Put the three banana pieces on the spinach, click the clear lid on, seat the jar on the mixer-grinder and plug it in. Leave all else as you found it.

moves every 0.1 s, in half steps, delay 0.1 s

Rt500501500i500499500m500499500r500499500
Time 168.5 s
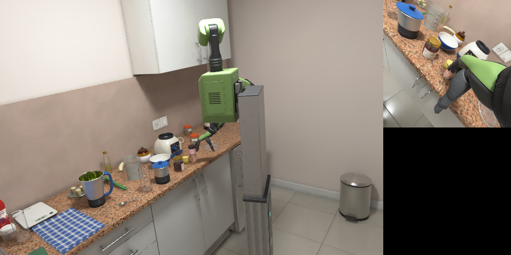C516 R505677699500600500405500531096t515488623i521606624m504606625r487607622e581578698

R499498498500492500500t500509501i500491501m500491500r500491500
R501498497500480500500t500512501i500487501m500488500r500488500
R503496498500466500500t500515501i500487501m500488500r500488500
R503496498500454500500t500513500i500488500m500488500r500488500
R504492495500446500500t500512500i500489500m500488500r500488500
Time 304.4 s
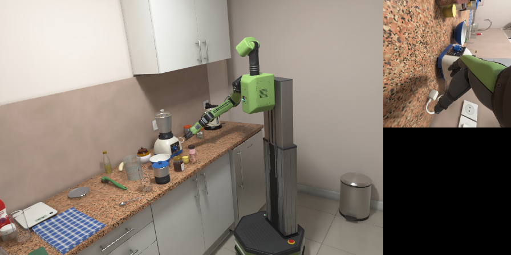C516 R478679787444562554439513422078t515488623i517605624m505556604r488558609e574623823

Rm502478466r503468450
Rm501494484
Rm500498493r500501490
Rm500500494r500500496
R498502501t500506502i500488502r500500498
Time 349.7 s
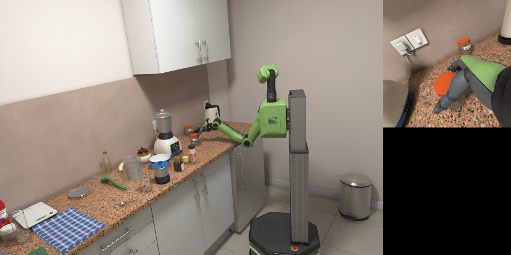C516 R485685807422558475469500595096t515487623i521604625m504606625r487607622e592698780

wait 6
R502496499
R504480500500502500500
R510460501
R516436505500504500500
R520418507500506500500
R522402506500506500500
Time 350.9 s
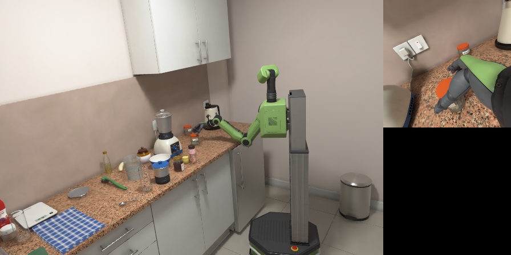C516 R489671808421557477472500596096t515487623i521604625m504606625r487607622e588695783

R524394505500506500500
R521392504500506500500
R519398505500506500500
R515412503500504500500
R513428502500504500500
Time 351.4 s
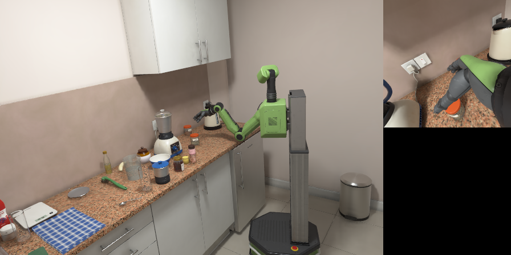C516 R494647810420557481477500597096t515487623i521604625m504606625r487607622e577684789

R510446501
R506460503
R504480503
hold
R500500500
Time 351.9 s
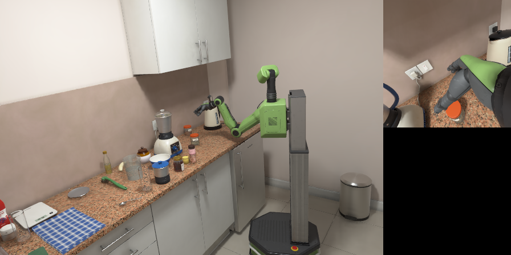C516 R495639810420557482478500598096t515487623i521604625m504606625r487607622e573678790

hold
hold
hold
hold
hold
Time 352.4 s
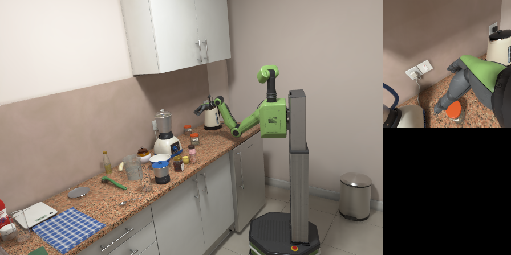C516 R495639810420557482478500598096t515487623i521604625m504606625r487607622e573678790

hold
hold
hold
hold
hold
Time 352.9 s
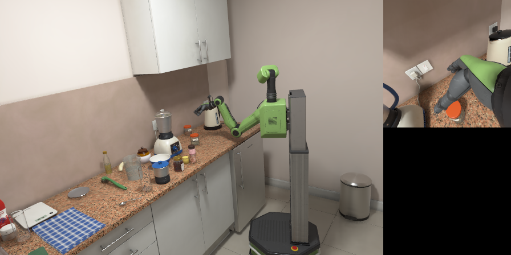C516 R495639810420557482478500598096t515487623i521604625m504606625r487607622e573678790

done
